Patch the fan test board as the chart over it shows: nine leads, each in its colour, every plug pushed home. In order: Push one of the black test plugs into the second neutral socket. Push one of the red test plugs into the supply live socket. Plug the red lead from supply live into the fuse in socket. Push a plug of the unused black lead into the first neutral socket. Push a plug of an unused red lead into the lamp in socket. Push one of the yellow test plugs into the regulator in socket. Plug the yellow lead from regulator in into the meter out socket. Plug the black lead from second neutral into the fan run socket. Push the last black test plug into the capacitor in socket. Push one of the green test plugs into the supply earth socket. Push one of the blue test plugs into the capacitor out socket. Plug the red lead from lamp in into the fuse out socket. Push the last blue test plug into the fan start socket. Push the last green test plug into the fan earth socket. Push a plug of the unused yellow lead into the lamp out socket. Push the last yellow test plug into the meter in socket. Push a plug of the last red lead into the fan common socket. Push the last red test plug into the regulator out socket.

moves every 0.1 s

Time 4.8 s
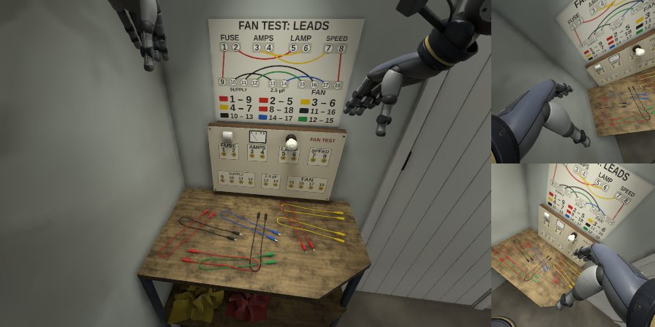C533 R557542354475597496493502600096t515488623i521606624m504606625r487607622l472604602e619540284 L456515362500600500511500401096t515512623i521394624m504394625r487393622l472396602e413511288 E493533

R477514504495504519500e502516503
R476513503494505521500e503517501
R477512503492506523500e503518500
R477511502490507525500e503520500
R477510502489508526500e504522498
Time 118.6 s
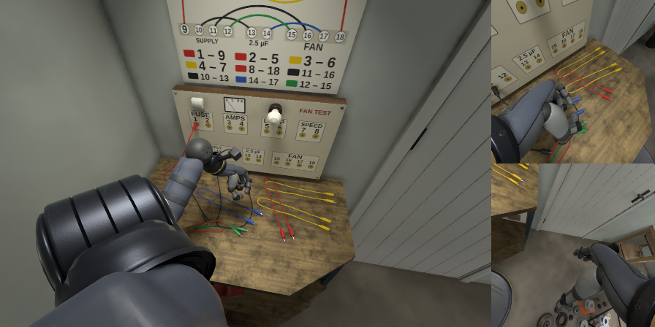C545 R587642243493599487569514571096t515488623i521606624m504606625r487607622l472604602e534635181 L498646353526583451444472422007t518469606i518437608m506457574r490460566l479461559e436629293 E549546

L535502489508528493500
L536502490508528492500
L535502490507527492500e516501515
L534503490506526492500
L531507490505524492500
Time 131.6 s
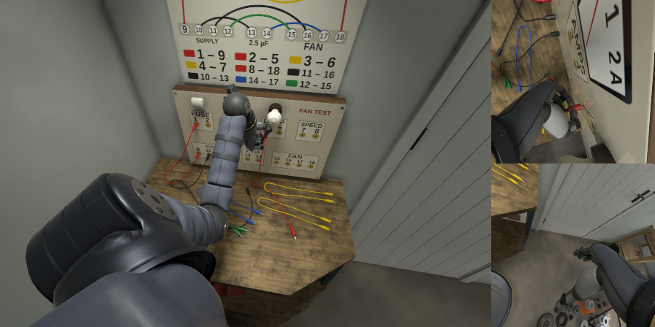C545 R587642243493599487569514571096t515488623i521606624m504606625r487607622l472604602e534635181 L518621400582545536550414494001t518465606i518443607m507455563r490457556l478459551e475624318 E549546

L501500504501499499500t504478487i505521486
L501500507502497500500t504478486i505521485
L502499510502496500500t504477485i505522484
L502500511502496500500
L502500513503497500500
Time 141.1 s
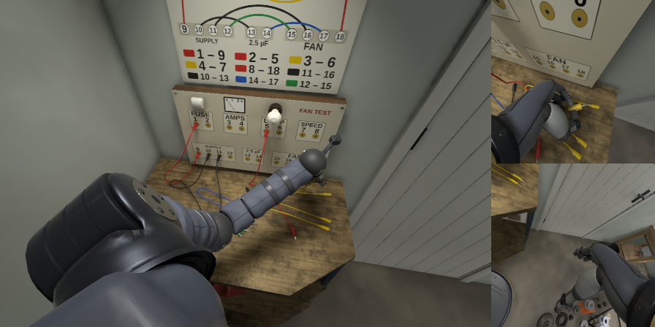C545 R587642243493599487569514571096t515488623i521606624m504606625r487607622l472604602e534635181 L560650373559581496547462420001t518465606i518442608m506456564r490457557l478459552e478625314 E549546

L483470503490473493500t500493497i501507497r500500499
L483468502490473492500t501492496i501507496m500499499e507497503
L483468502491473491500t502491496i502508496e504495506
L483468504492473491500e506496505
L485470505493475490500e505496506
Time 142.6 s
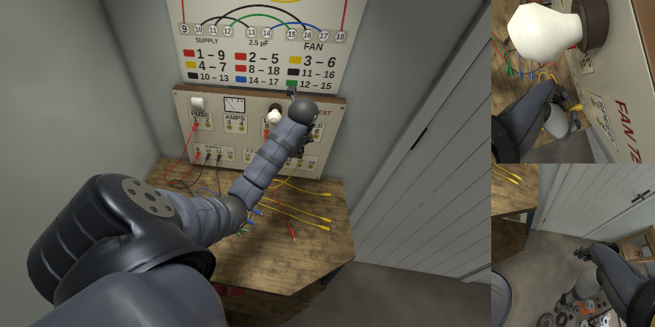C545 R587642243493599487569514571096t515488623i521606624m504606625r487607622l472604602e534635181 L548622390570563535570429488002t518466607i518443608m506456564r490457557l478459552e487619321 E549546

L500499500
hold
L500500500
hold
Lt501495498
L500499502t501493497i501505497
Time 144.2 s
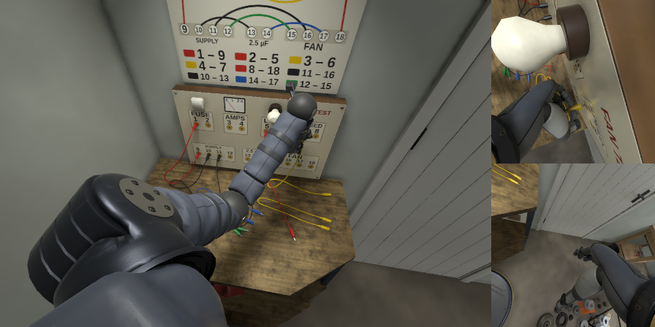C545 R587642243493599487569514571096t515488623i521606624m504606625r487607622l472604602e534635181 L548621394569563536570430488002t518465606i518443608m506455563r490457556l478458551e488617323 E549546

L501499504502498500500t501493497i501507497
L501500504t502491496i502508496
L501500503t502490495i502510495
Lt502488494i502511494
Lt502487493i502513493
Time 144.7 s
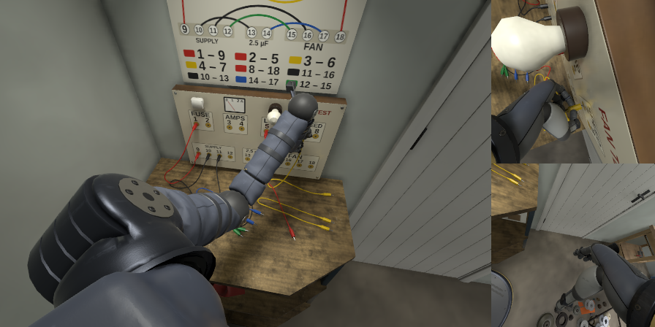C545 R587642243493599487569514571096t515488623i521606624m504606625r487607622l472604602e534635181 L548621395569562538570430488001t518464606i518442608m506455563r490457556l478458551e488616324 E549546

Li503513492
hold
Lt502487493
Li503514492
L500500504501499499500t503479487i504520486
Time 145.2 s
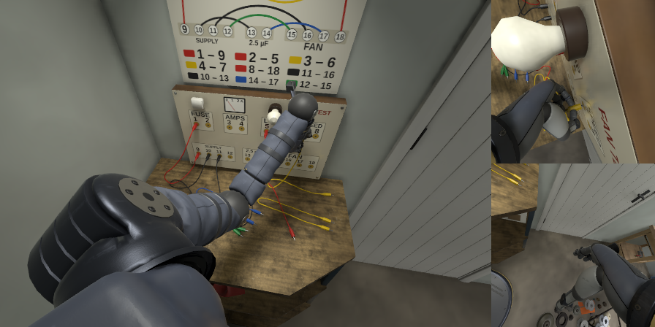C545 R587642243493599487569514571096t515488623i521606624m504606625r487607622l472604602e534635181 L548621395569562538570430488001t517464606i518442608m506455563r490457556l478458551e488616324 E549546

L501500506502498499500t504478485i505521484
L501500508503497500500t504477485i505522484
L502499510504497500500
L501500512503497499500
L501500512503497499500
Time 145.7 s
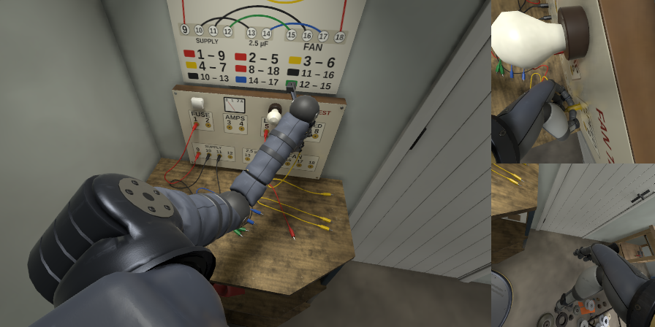C545 R587642243493599487569514571096t515488623i521606624m504606625r487607622l472604602e534635182 L549621398567559544570429488000t516463606i518442608m506455563r490457556l478458551e488617324 E549546

L501500513
L501500513502499500500
hold
L500500513
hold
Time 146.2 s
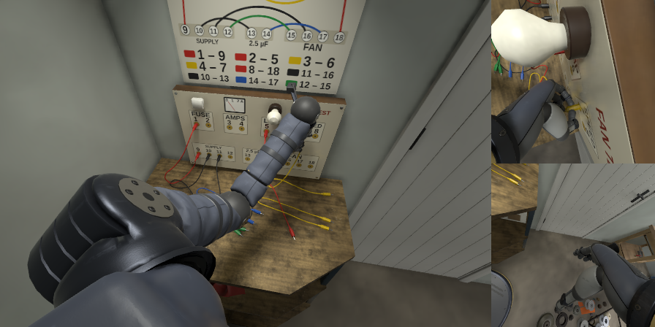C545 R587642244493599487569514571096t515488623i521606624m504606625r487607622l472604602e534635182 L549621399567559546570430488000t515463605i518442608m506455563r490457556l478458551e489617324 E549546

hold
hold
hold
L500500506t506480488i505521486
L498499498500501500500t502491495i502511494
L491494486499504502500t500501500i500501500
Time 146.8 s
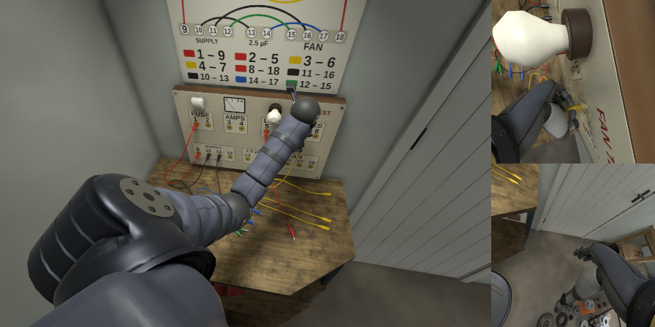C545 R587642243493599487569514571096t515488623i521606624m504606625r487607622l472604602e534635181 L548621397567559546570430488000t515463606i518442608m506455563r490457556l478458551e488617323 E549546

L484488473499509505500t499502500i500498500e485506498
R499499497 L483487459499516509500t499503499i500497499e480507498
L487488455500520510500i499495500m500501503r500501502l500501501e475505503
L494495464500519509500t501503501m500502507r500502504l501502505e458491524
L498503474499515508500t502502501i500498500m500502507r500501503l500501503e457484530
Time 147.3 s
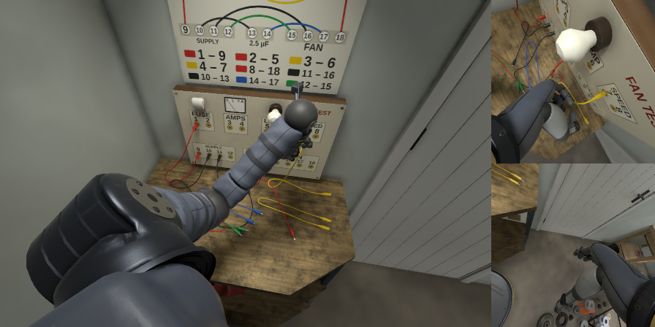C545 R587642243493599487569514571096t515488623i521606624m504606625r487607622l472604602e534635181 L542616378567569527574441467006t515467606i518437608m506456568r490459559l478460554e475618326 E549546

L498506480498513507500m500501507r500501506l501501505e468483525
L500504478499513506500m500500505r500501505l501501504e477485518
L503504471500516509500e483485516
L508509462501522512500t501500500r500500502l500501502e489486514
L514515463503527513500r500500502e495486514
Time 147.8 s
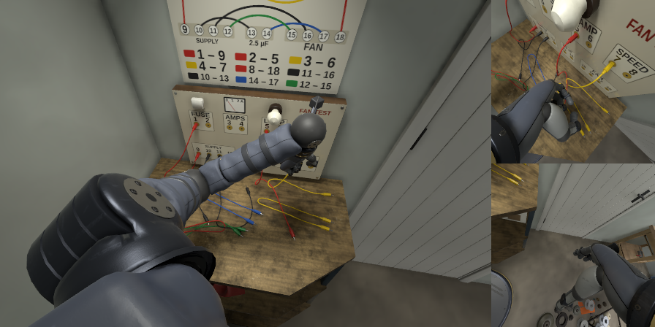C545 R587642243493599487569514571096t515488623i521606624m504606625r487607622l472604602e534635181 L544621362560580507569453444006t517468606i518437608m506457574r490460565l479461559e464610336 E549546

R500500501 L519519472504528513500l500500501e503488510
L522521484505527513500e510491507
L525521494506527512500
L527520506508528511500
R500500500 L528519518509528510500
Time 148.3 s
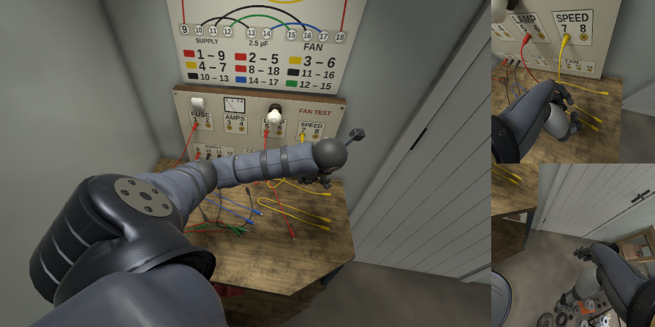C545 R587642243493599487569514571096t515488623i521606624m504606625r487607622l472604602e534635181 L556632357539592492539476411006t518468606i518437608m506457574r490460566l478461559e469605340 E549546

L528519528510527509500
L528520535510525508500
L526522536510523507500
L522525532509520505500
L517529525508516503500
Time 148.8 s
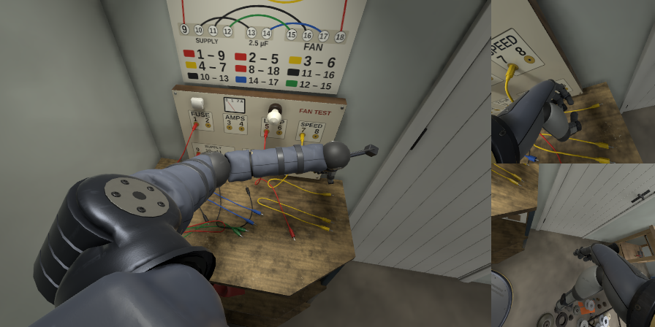C545 R587642243493599487569514571096t515488623i521606624m504606625r487607622l472604602e533635180 L568645374523597495501495400006t518468606i518437608m506457574r490460566l479461559e476601342 E549546

L513534518506512502500
L509538512504507501500
L505542507502504500500
L502544503
L500544500
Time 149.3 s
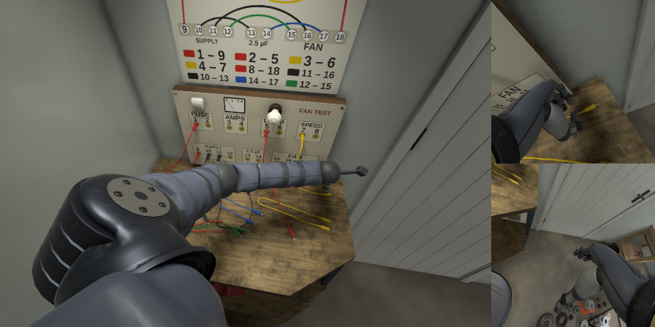C545 R587642243493599487569514571096t515488623i521606624m504606625r487607622l472604602e534635180 L572664379520598497490499401006t518468606i518437608m506457574r490460566l479461559e481605338 E549546

L499533499
L499517499
L500505500
hold
L500500500
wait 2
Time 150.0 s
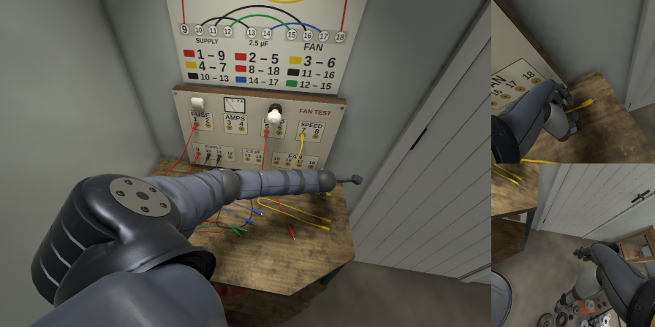C545 R587642243493599487569514571096t515488623i521606624m504606625r487607622l472604602e534635181 L572673378521598497490499400006t518468606i518437608m506457574r490460566l479461559e483608335 E549546

L505505503500499496500
L514513507500499489500
L517519507500499487500
L513519505500499490500
L508516503500500494500
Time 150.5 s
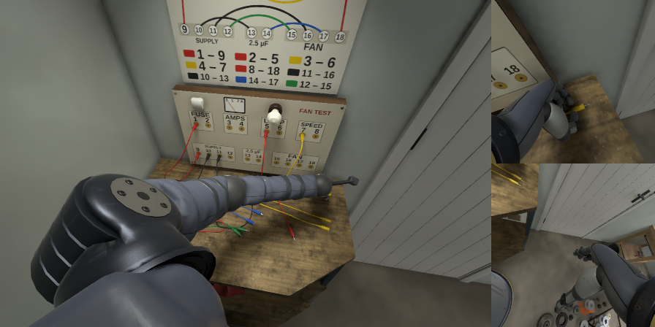C545 R587642243493599487569514571096t515488623i521606624m504606625r487607622l472604602e534635180 L578680381535594497492500400006t518468606i518437608m506457574r490460566l479461559e486610331 E549546

L503513502e507500497
L501508500
hold
L499502500
Lt500501501
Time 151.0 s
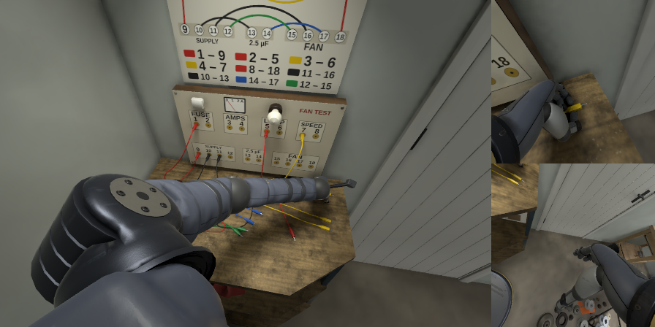C545 R587642243493599487569514571096t515488623i521606624m504606625r487607622l472604602e534635181 L579683382537593497491501400006t518468606i518437608m506457574r490460566l479461559e489610330 E549546

hold
hold
Li499501500
hold
Lt500499501i500502500
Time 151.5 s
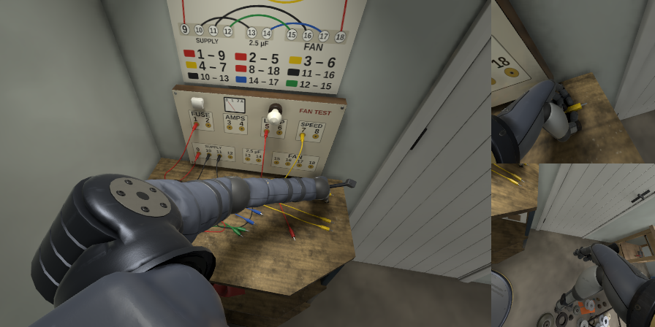C545 R587642243493599487569514571096t515488623i521606624m504606625r487607622l472604602e534635181 L579683382537593497491501400006t518468606i518438608m506457574r490460566l479461559e489610330 E549546

Lt500496500i501505500
L499501500
Li501505500
Lt500500499i500501499
L500502500t500497498i500504497m500500498r500500498l500500498
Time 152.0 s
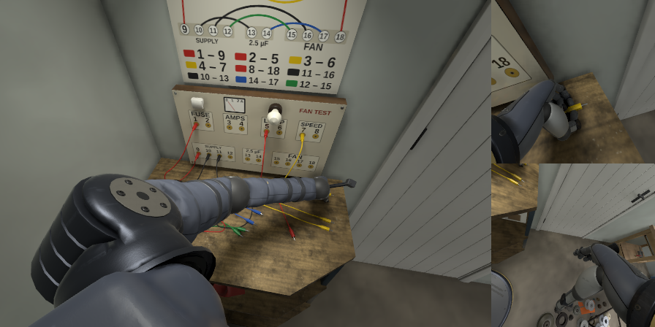C545 R587642243493599487569514571096t515488623i521606624m504606625r487607622l472604602e534635181 L579683382537593497491500400002t518466606i519441608m506457574r490460566l479461559e488610330 E549546

Lt500494496i501506496m500500497r500500497l501500497
Lt500493497m500500497
L500500500m500500497r500500497l501499497
L500490500m500500497r500500497
L500476500t500496498i500504498m500500497l500500498
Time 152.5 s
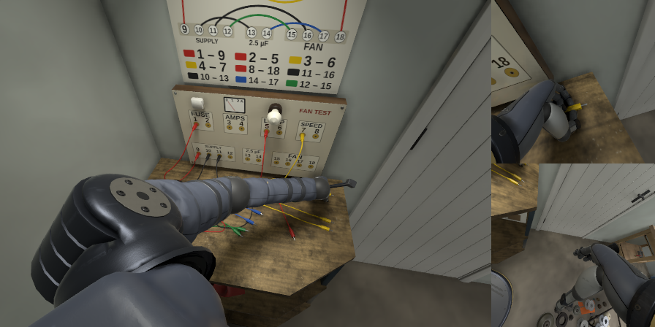C545 R587642243493599487569514571096t515488623i521606624m504606625r487607622l472604602e534635181 L579682381537593497491500400001t518465605i519442607m506457569r490460562l479460555e488610331 E549546

L500466500t500498499i500503499m500500497r500500497l500500498
L500463500m500500497l500500498
L500463500m500500497r500499498l500499498e489490513
L500464500m500499498e490489513
L499470498499499500500e492491509
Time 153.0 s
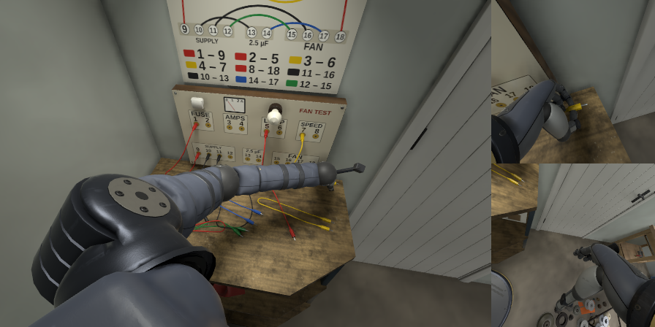C545 R587642243493599487569514571096t515488623i521606624m504606625r487607622l472604602e534635181 L579663381537593498492501400001t518465605i518442607m506456565r491459559l479460553e481606337 E549546

L499475496499498500500r499499499l500499500
L495480493498495499500
L489485489497492499500
L481492485496489499500
L476495481495487499500t501496499i501504498r500499499
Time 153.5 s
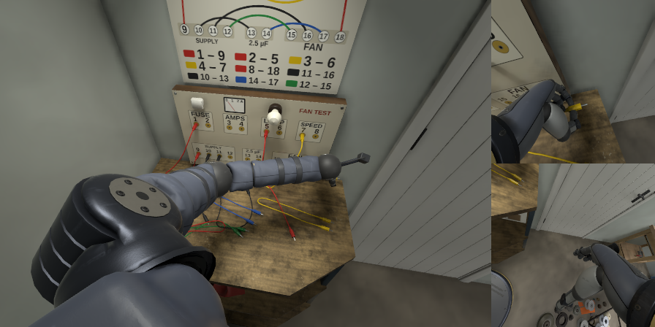C545 R587642243493599487569514571096t515488623i521606624m504606625r487607622l472604602e533635181 L574654377539592498503496400002t518465605i518442607m506456564r490458558l478459552e476606338 E549546

L468500477494484498500i501505498m500499499l500500499e477508497
L462502474493482498500t501495498i501506497
L456499475493480497500t500493497i501507497r500499499
L452493477493479496500t500492497i501508497m500500499r500499499
L450487483493479496500t501492496i502508496e464501496
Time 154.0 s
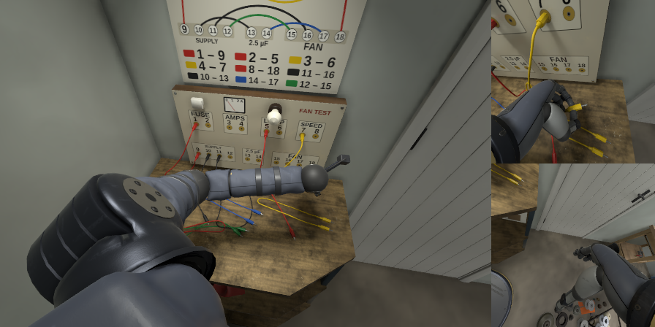C545 R587642243493599487569514571096t515488623i521606624m504606625r487607622l472604602e534635181 L554652365544590501536484408002t517465606i518443608m506455563r490457557l478459551e461610335 E549546

L451482488493479496500e465497499
L452476494493479495500t501492496e467494500
L453473499494479495500i501508496e468491500
L455468505494479495500
L456464510495479494500
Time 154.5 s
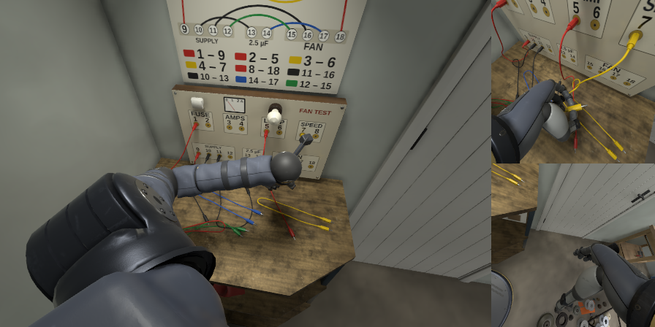C545 R587642243493599487569514571096t515488623i521606624m504606625r487607622l472604602e534635181 L529639362550586510565470430001t517465606i519443608m506455563r490457556l478459551e443607335 E549546

L456463513495479493500
L457465515496479493500
L459470519496479493500
L461474524497480493500e476485498
L465481527498481494500r500500499l500499499e479487497
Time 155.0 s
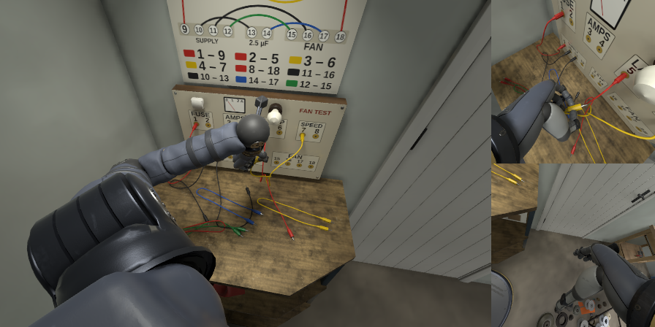C545 R587642243493599487569514571096t515488623i521606624m504606625r487607622l472604602e534635181 L506621372555580524581456461001t517465606i519443608m506455563r490457556l478459551e428599335 E549546

L469487528498483495500t501495498i500506497
L476495529498486495500t501497499i500504498
L482501531499488496500m500500501r500500501l501501501
L489507530500491497500
L494510528500494498500
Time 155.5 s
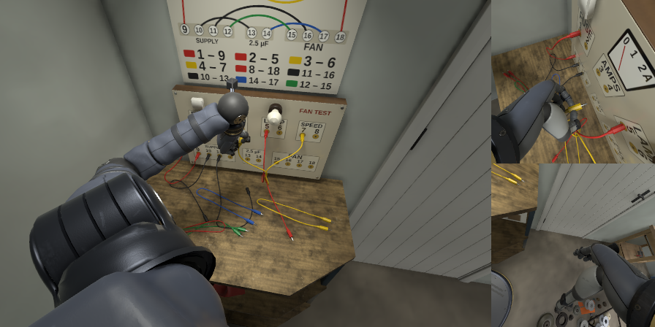C545 R587642243493599487569514571096t515488623i521606624m504606625r487607622l472604602e534635181 L495619389555576535584448483002t518466606i518443608m506455563r490457557l478459551e424597333 E549546

L498511525t500496498
L501509522501499500500t500495498i501505498
L502506515i501504498
L502503507
L501501502
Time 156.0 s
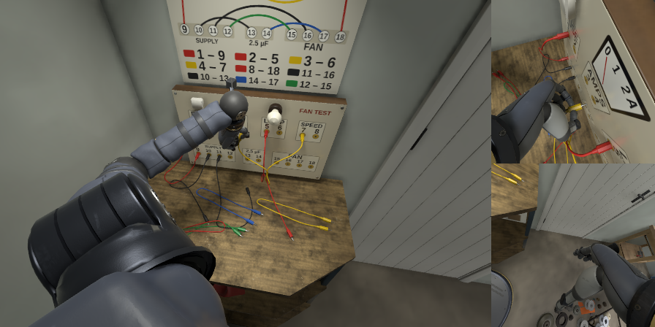C545 R587642243493599487569514571096t515488623i521606624m504606625r487607622l472604602e534635180 L495623398554576537584447485002t518466606i519442608m506455564r490457557l478459552e427598334 E549546

Lt500496499
hold
hold
hold
L499499505t500495497i500505497e499496503
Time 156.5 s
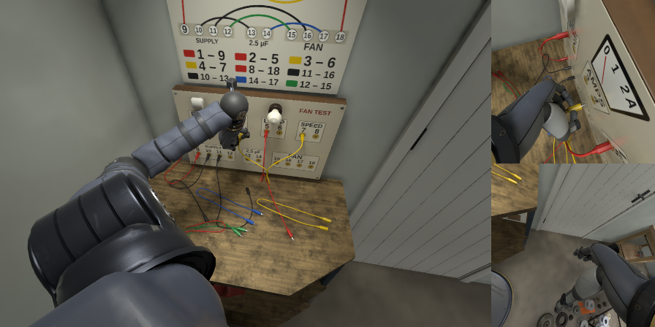C545 R587642243493599487569514571096t515488623i521606624m504606625r487607622l472604602e534635180 L495623399554575537584447485002t517466606i519442608m506455564r490457557l478459552e427598335 E549546

L498497509499499500500t500493497i501506497
L498497509r500500499
L499499505i501507496m500500499
L500500503l500499499
L501499503
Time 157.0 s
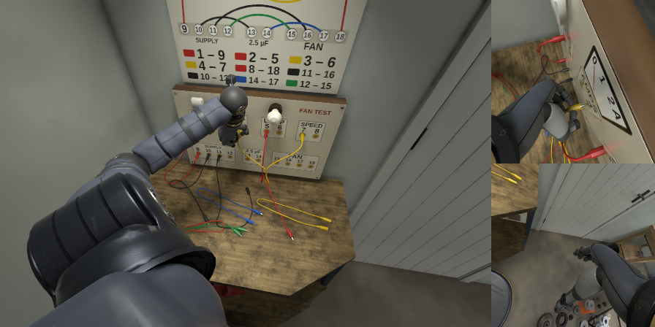C545 R587642243493599487569514571096t515488623i521606624m504606625r487607622l472604602e534635181 L494622402554576537584447486002t517465606i518442608m506455563r490457556l478459551e428596336 E549546

L501499503
L501498502
L500497502501500500500
L500497503
L501498503502499500500
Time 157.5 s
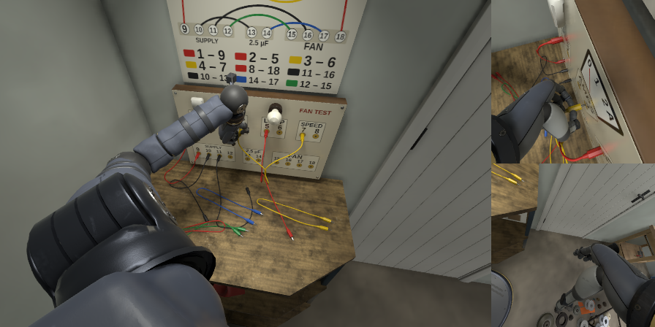C545 R587642243493599487569514571096t515488623i521606624m504606625r487607622l472604602e534635181 L494622403554576537584447486002t517465606i518442608m506455563r490457556l478458551e429596337 E549546

L502499504502499500500t501492496i502508496
L502500504502499499500t501491495i502509495
L501500504t501489494i502510494
L501500503t502488494i502512494
L501499502t502487493i502513493
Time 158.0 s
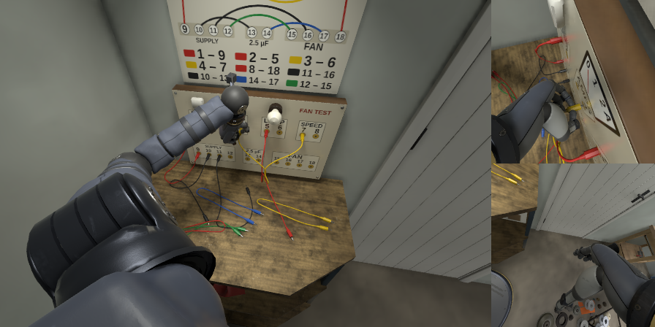C545 R587642243493599487569514571096t515488623i521606624m504606625r487607622l472604602e534635181 L495622405554574540584447486001t516465606i519443607m506455563r490457556l478458551e429596337 E549546

hold
L501498501501500500500i501514491
hold
R501500499
R500500499 Lt503489495i503513493
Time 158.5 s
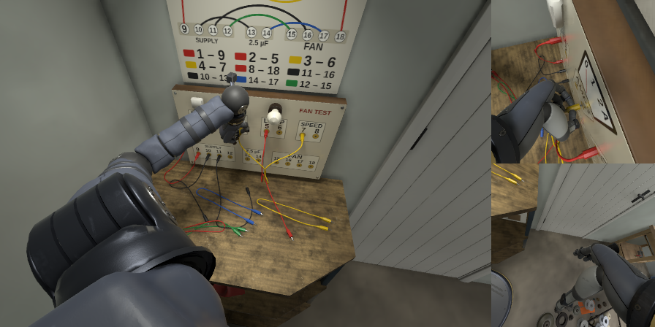C545 R587642243493599487569514571096t515488623i521606624m504606625r487607622l472604602e534635180 L495621405554574540584447486000t516464605i518442608m506455563r490457556l478458551e429596337 E549546

L499500500t502494497i502509495
L499500500t502495498i502507496
L500500501501499500500t502492497i502510494
L501500504502498500500t502490495i502512493
L501500507503498499500t502488494i502513492
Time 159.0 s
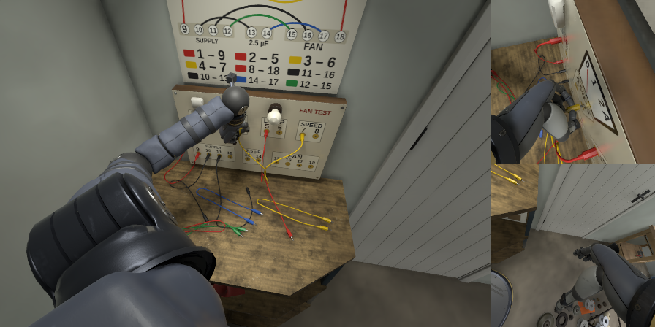C545 R587642243493599487569514571096t515488623i521606624m504606625r487607622l472604602e534635181 L495622405553574542584447486001t516465605i518442608m506455563r490457556l478458551e430597337 E549546

L501500509504498499500t503486493i503515490
L502500510505498499500t505484492i504517489
L503499512505498499500t506482491i502519487
L503499513504498500500t507480489i504521486
L503499512502499500500t507478487i505522484
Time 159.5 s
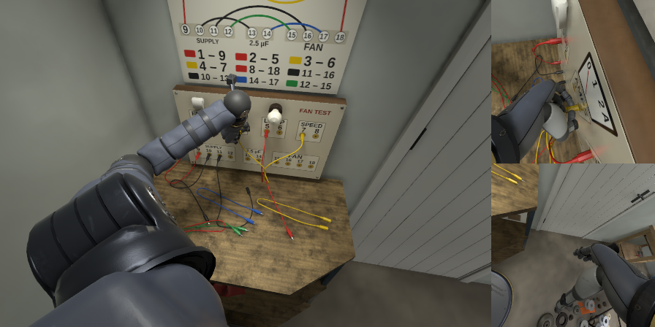C545 R587642243493599487569514571096t515488623i521606624m504606625r487607622l472604602e534635182 L495622409552570549584447486000t514464605i518442608m506455563r490457556l478458551e431598337 E549546

hold
L501499509
hold
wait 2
L500500504t504488494i503513493
L499499498500500500500t501500500i500501500
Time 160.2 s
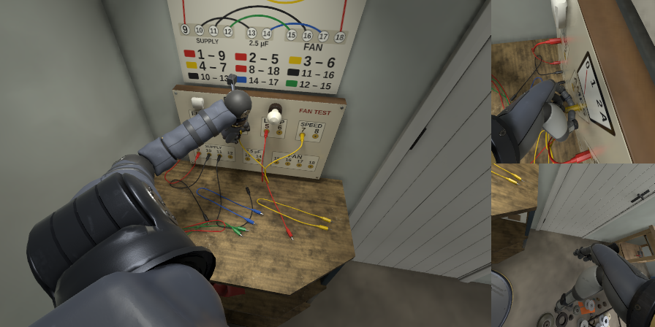C545 R587642243493599487569514571096t515488623i521606624m504606625r487607622l472604602e534635181 L495622408552570550584447486000t514464605i518442608m506455563r490457556l478458551e430598337 E549546

L494492486500500502500t500502500i500499500
R500500501 L488486474500500503500t499503501i500497500e482491495
L486488462500500506500t499503499i500497499
L489494459500499509500t501502500i500496499m500501503r500501502l500501502
L495506463500499510500t502501500m500501506r500503504l500501503
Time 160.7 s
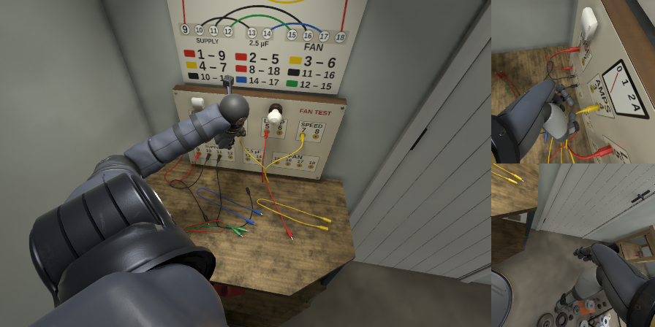C545 R587642243493599487569514571096t515488623i521606624m504606625r487607622l472604602e534635181 L490617396547573550587453487005t514467605i518439608m506455563r490457556l478458551e424596334 E549546

R501501500 L501516470500499510500t503501501i500499500r500502506l501502506
L505527476500499511500t502501501m500500506r500501504l500501503
L508534481500499512500m500500506
L512542487500499512500r500500502l500500502e521517500
R500499500 L515549493500498511500e525520498
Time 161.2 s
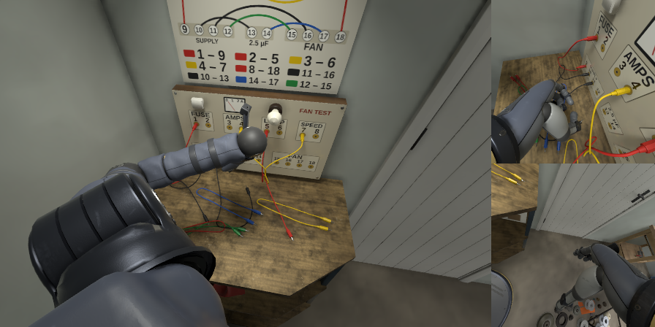C545 R587642243493599487569514571096t515488623i521606624m504606625r487607622l472604602e534635180 L492633382529581552596474488006t517468606i518437608m506456573r490459562l478460556e429602333 E549546

L517553497500498511500m500500501r500500502e531528491
L518555498500499511500r500500502l500500502e536537481
L518555498500499511500r500500502e539540474
L516552497501499510500r500500502e539536471
R500500500 L513547498501500508500l501501501e535528472
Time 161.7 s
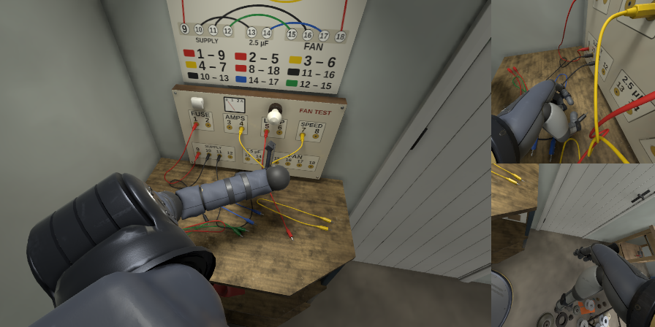C545 R587642243493599487569514571096t515488623i521606624m504606625r487607622l472604602e534635181 L500661381510584553599493491006t517468606i518437608m506456574r490460565l478460559e448619323 E549546

L510540498500500506500e530521475
L506525499500499504500e520513483
L502511500e510507490
L500503500500500500500e503503495
hold
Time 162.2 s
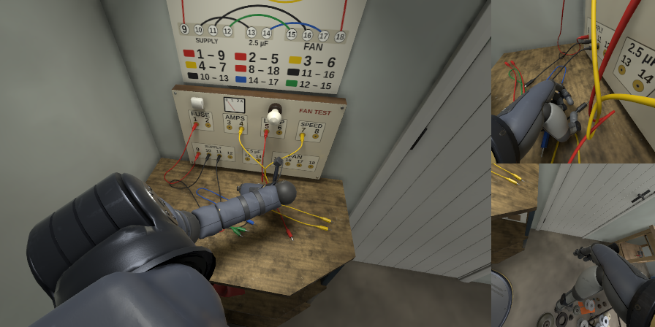C545 R587642243493599487569514571096t515488623i521606624m504606625r487607622l472604602e534635181 L503673380505585553600500491006t517468606i518437608m506456574r490460566l479461560e457626315 E549546

hold
hold
L495508510497506500500t500503501i499498500e496501497
L491516518495512501500e491500498
L491519516495511501500t501502500
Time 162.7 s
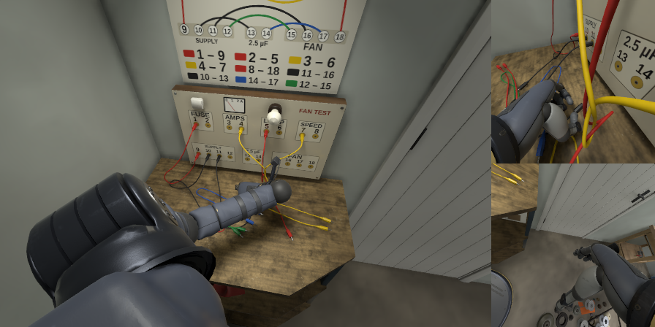C545 R587642243493599487569514571096t515488623i521606624m504606625r487607622l472604602e533635181 L501677384508587549599500483009t517470607i518436608m506456574r490460566l479461560e455626314 E549546

L495517511497508501500
L498514505
L500511501
L500506499
L500502500
